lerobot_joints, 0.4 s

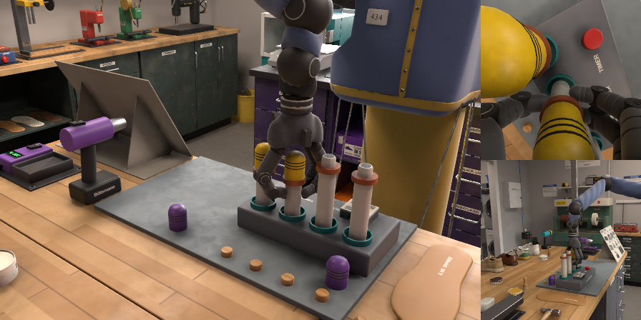R joints 109 14 -117 102 -64 13 27, 725 41 990, -1 1 -100, -87 50 1, 23, tips 0 -25 158, 15 20 160, -15 21 160. Torso joints 756. Base. Camera 1459 473 1428, -73 -56 -39, -61 79 0
{"j1.pos": 108.6, "j2.pos": 13.7, "j3.pos": -117.5, "j4.pos": 102.1, "j5.pos": -63.7, "j6.pos": 13.1, "j7.pos": 26.7, "grip.pos": 15, "thumb_x.pos": 0.0, "thumb_y.pos": -25.0, "thumb_z.pos": 157.6, "index_x.pos": 15.2, "index_y.pos": 19.8, "index_z.pos": 159.8, "middle_x.pos": -15.2, "middle_y.pos": 21.3, "middle_z.pos": 160.1, "t1.pos": 756.2, "forward.pos": 0.0, "left.pos": 0.0, "turn_left.pos": 0.0}

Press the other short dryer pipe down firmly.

{"j1.pos": 108.9, "j2.pos": 13.8, "j3.pos": -117.3, "j4.pos": 102.2, "j5.pos": -64.0, "j6.pos": 13.3, "j7.pos": 26.8, "grip.pos": 5, "thumb_x.pos": 0.0, "thumb_y.pos": -8.9, "thumb_z.pos": 149.3, "index_x.pos": 15.2, "index_y.pos": 4.9, "index_z.pos": 152.3, "middle_x.pos": -15.2, "middle_y.pos": 5.4, "middle_z.pos": 152.6, "t1.pos": 756.3, "forward.pos": 0.0, "left.pos": 0.0, "turn_left.pos": 0.0}
